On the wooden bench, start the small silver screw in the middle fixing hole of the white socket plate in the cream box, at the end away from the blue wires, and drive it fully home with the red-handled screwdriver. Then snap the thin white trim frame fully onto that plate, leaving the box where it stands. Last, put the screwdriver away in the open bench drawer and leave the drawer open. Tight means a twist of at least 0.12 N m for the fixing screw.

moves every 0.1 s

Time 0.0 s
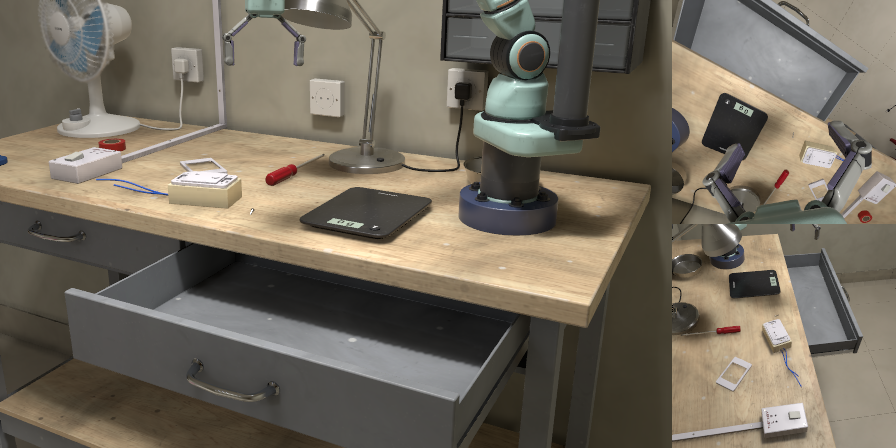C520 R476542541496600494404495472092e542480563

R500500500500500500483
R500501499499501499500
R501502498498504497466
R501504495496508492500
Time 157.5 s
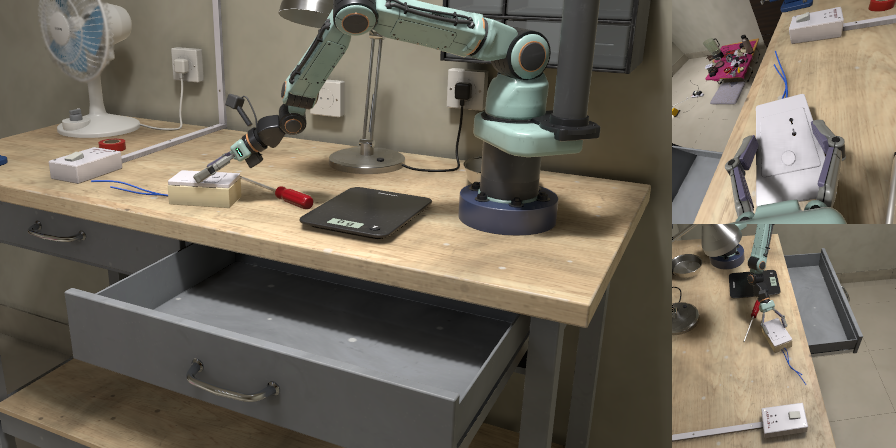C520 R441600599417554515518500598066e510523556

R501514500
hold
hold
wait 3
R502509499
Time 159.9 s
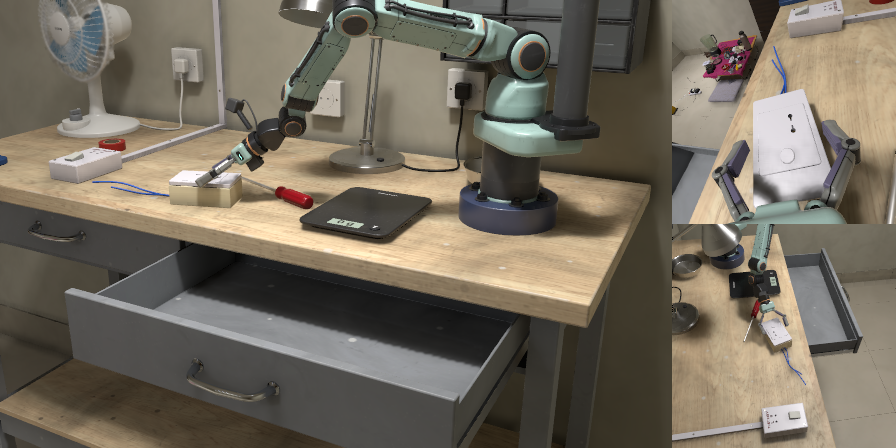C520 R442602599419556515518500598082e510524556

R500500500
R500500500500500500488
hold
hold
hold
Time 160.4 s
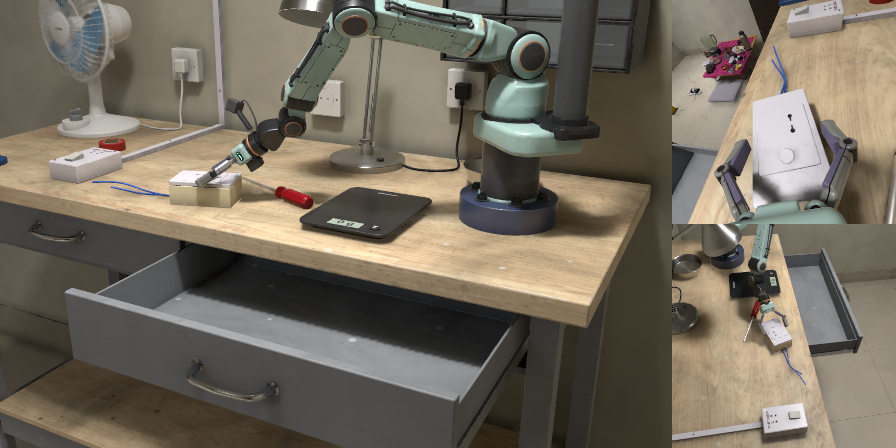C520 R442603599419556515518500598074e510524556

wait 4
R500499500
R500498500
R500497500
R500496500
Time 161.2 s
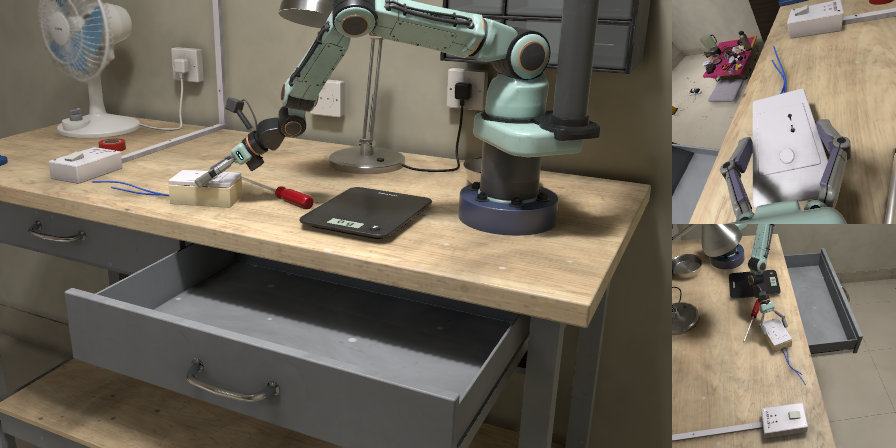C520 R442602599419556515518500598073e510523556

hold
hold
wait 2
R500500500
R500502500
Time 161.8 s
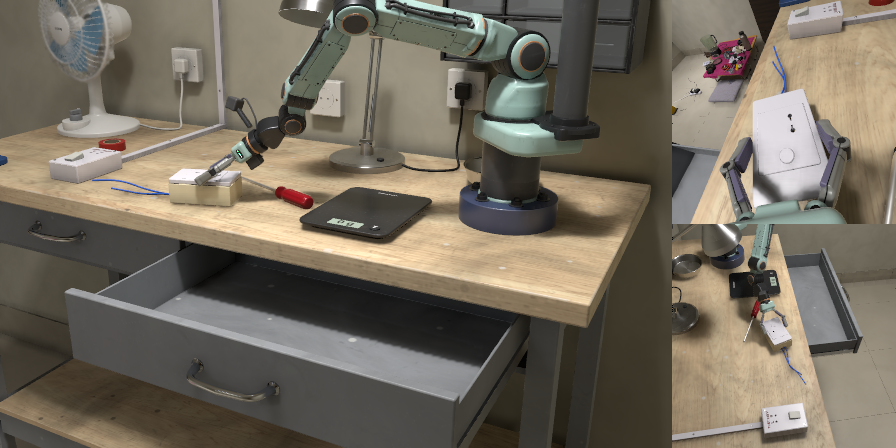C520 R442602599419556515518500598073e510523556

R500503500
R500503500
R500502500
R500501500500500500513
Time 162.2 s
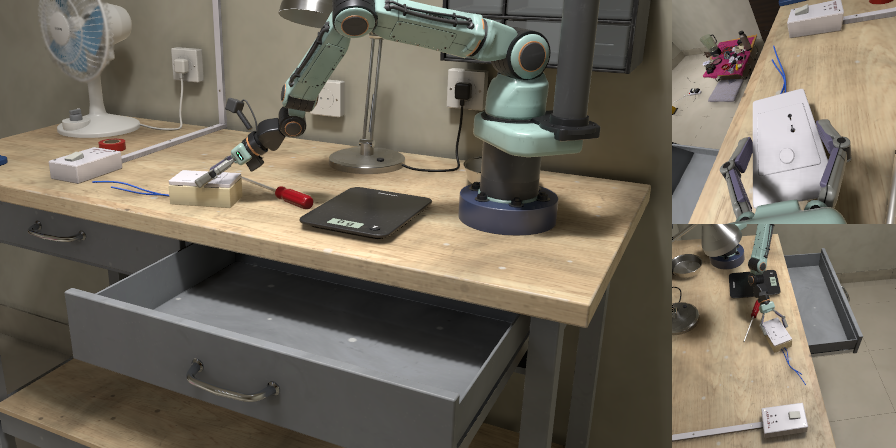C520 R442602599419556515518500598073e510524556

hold
hold
hold
hold
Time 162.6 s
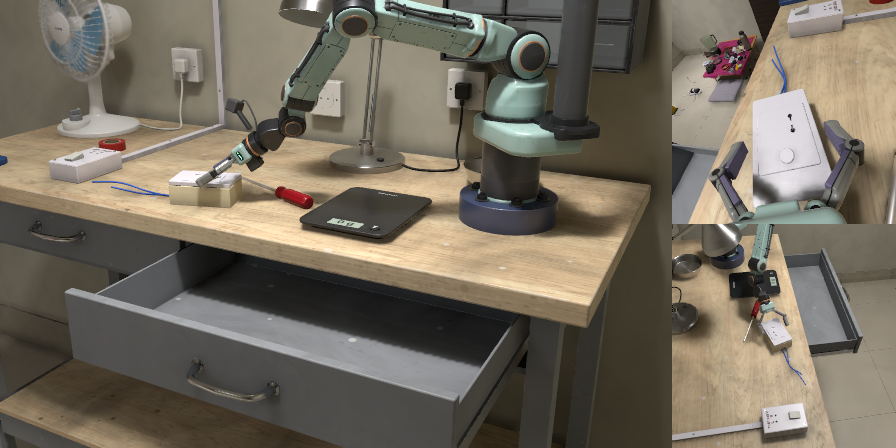C520 R442603599419556515518500598086e510524556

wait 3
R500496500
R501492500500501500500
R503484499500503499500
R506478499499506497500
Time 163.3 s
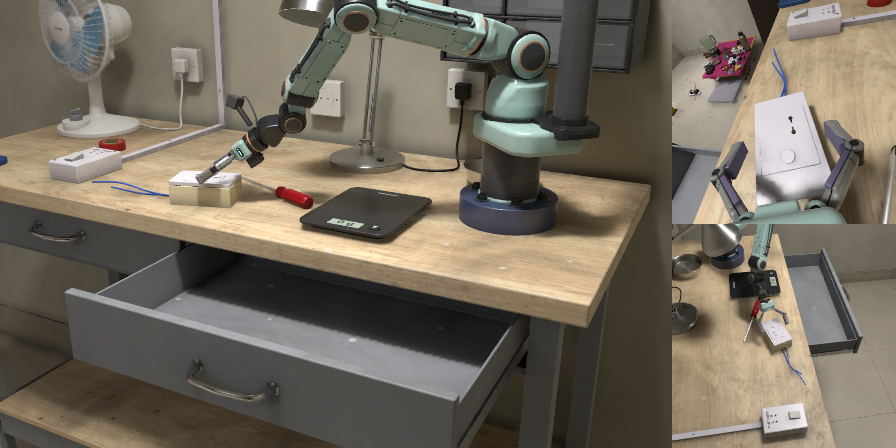C520 R442600599419556516519500598086e510522556

R511473498498512494500
R516471497497519491488
R523473497495526487500
R529477497494531485476
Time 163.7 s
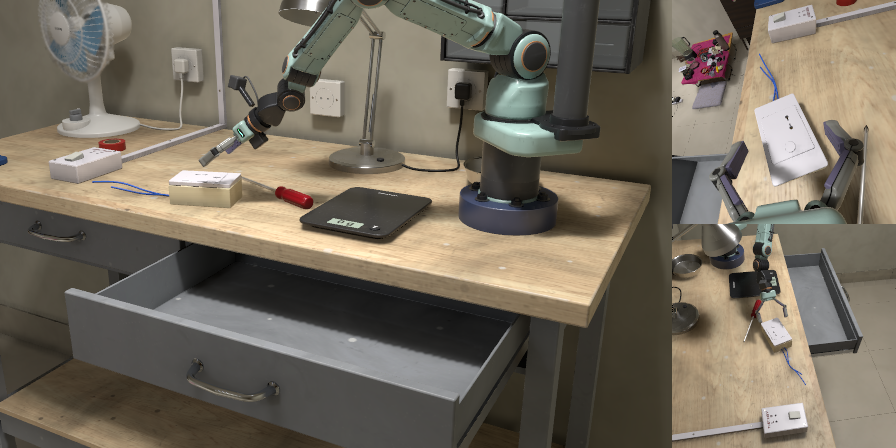C520 R447592598429565529538500593081e515512551

R537486499492533484500
R544495500490532484481
R552506501488528485500
R557515500487523485500
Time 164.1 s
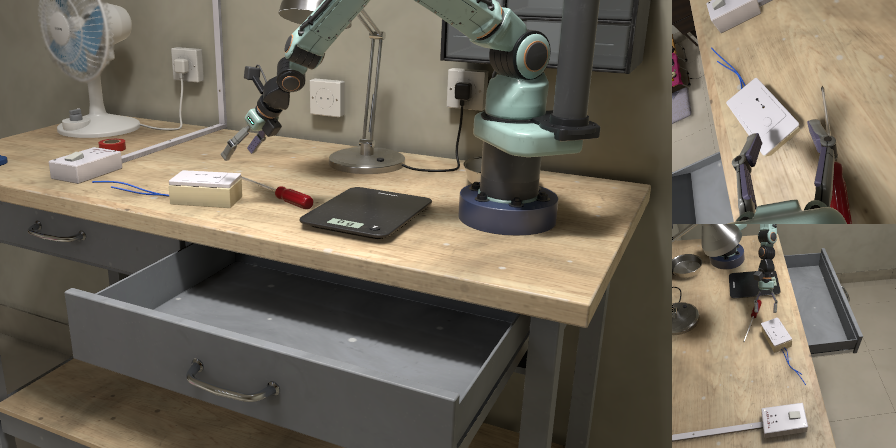C520 R460590598452578540565501576056e521504548

R558522500487518486500
R554524500489513488500
R544520500491509490500
R532515499494505493500
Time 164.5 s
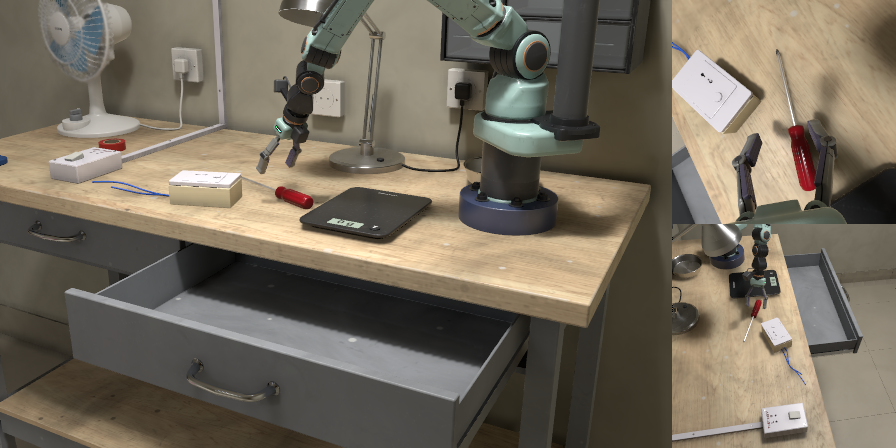C520 R476597598468587537575500566056e523500550

R519509499496503496500
R510505499
hold
hold
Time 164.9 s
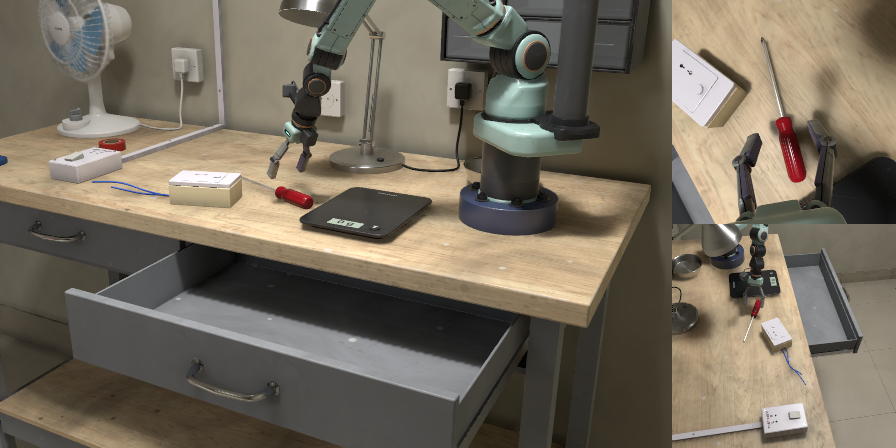C520 R480598598471589535577500564056e523500551

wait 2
R500505500
R500512499
R500521498500499500500
R500528497
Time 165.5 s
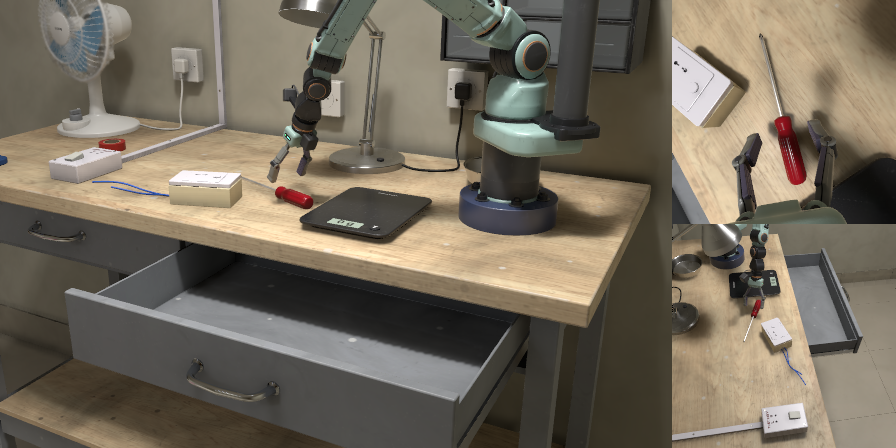C520 R480601598471589535577500564056e522502550

R501528497500498499500
R501525498
R501516499
hold
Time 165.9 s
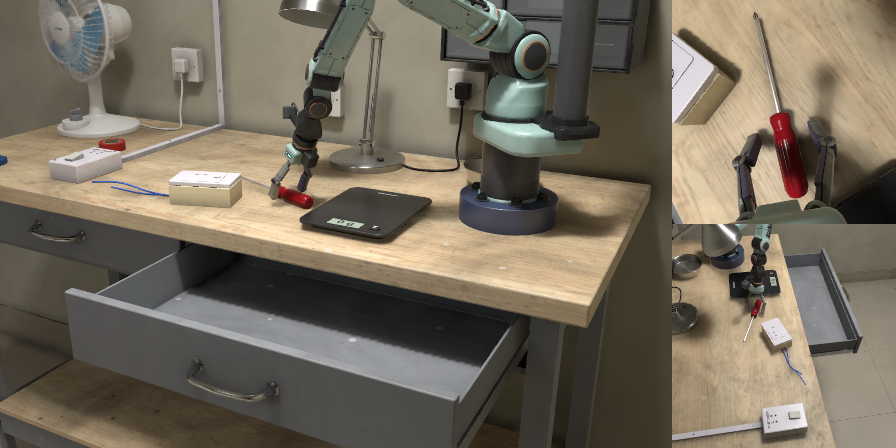C520 R480609597471589534576500566056e518508550

hold
R500501500
hold
R500500500500500500460
R500500500500500500460
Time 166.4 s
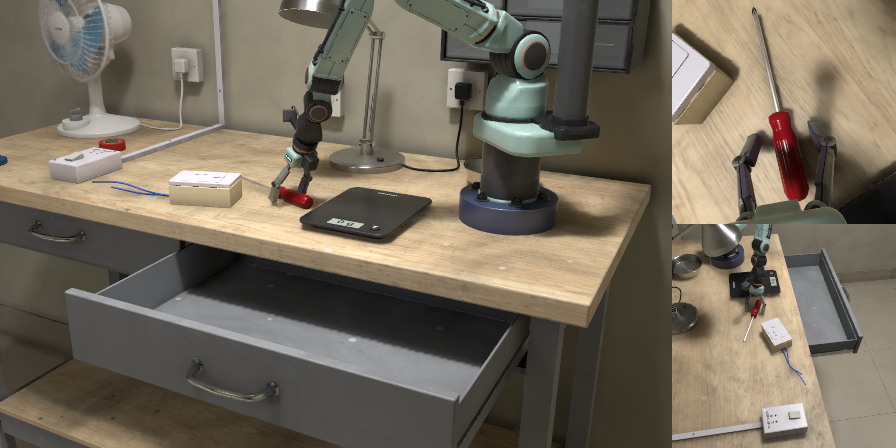C520 R480610597471589534575500566056e518508550

R500500500500500500460
R500500500500500500460
R500500500500500500466
hold
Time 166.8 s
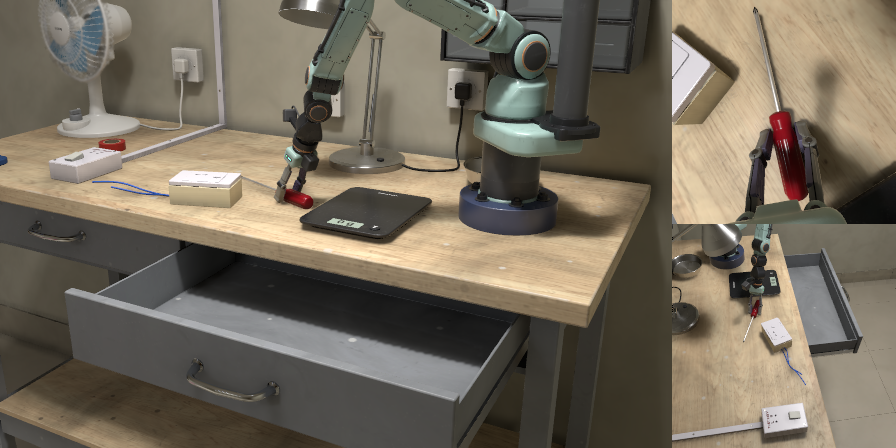C520 R480610597471589534575500566027e518508550

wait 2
R500494500
R500487499
R499475497500499501500
R498466493501499501500
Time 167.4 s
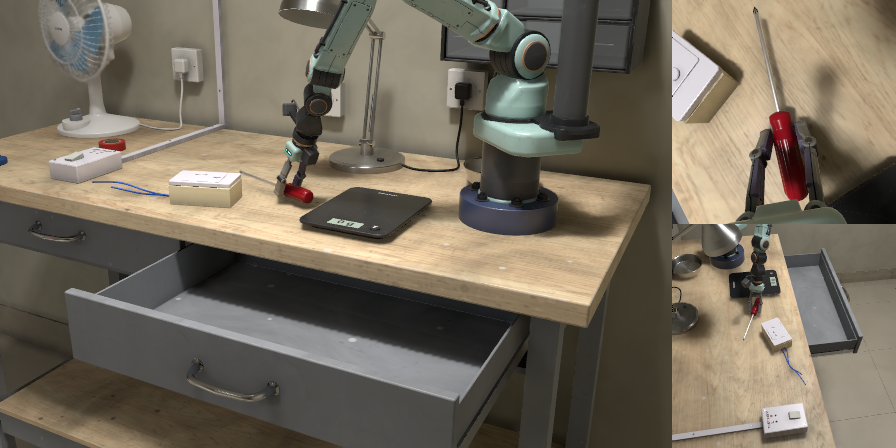C520 R480606596470589534575500566027e519506550

R496460483503497502500
R494459471504495502500
R491464455506493503500
R489472442506491503500
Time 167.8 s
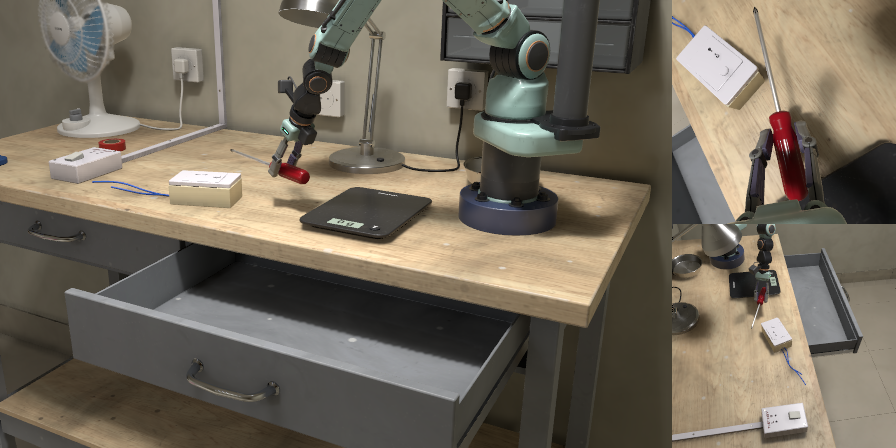C520 R478594588466587536572499570027e527497546

R489481432505490503500
R490489426503489503500
R491497423500490502500
R492504422498490501500
